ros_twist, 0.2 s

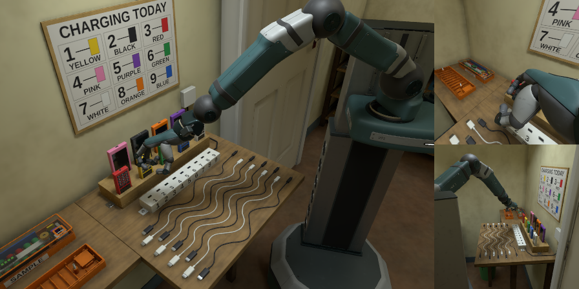R 401 -650 167, 53 -11 -84, -17 -99 2, 16, tips 17 25 106, 17 69 108, 6 43 74. Base. Camera 1011 -327 749, -79 -18 -59, -22 98 0

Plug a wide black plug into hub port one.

twist: {linear: {x: 0.000, y: 0.000, z: -0.098}, angular: {x: 0.00, y: 0.00, z: 0.00}}
gripper: {position: 0.016}
thumb: {thumb_x: 0.000, thumb_y: 0.000, thumb_z: 0.000}
index: {index_x: 0.000, index_y: 0.000, index_z: 0.000}
middle: {middle_x: 0.000, middle_y: 0.000, middle_z: 0.000}
cmd_vel: {linear: {x: 0.000, y: 0.000}, angular: {z: 0.00}}
